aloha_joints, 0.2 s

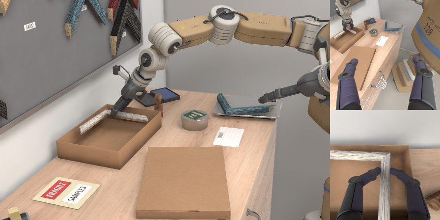R joints 106 19 -122 42 -69 -6 -109, 631 -443 60, 41 -44 -80, -73 -69 0, 18, tips 0 -16 146, 0 18 146. L joints 93 37 -47 96 -84 37 154, 367 92 252, -14 -81 -56, -98 21 -5, 126, tips 0 75 146, 0 -74 147. Torso joints 455. Camera 947 812 605, -33 -86 -39, -93 37 -3
[1.630, 0.644, -0.817, 1.675, -1.463, 0.653, 2.686, 1.00, 0.000, 0.075, 0.146, 0.000, -0.074, 0.147, 1.852, 0.329, -2.124, 0.738, -1.202, -0.108, -1.901, 0.14, 0.000, -0.016, 0.146, 0.000, 0.018, 0.146, 0.455]

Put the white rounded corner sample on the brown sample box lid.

[1.630, 0.644, -0.817, 1.675, -1.463, 0.653, 2.686, 1.00, 0.000, 0.075, 0.146, 0.000, -0.074, 0.147, 1.907, 0.302, -2.132, 0.680, -1.250, -0.058, -1.950, 0.02, 0.000, 0.001, 0.137, 0.000, -0.008, 0.133, 0.455]
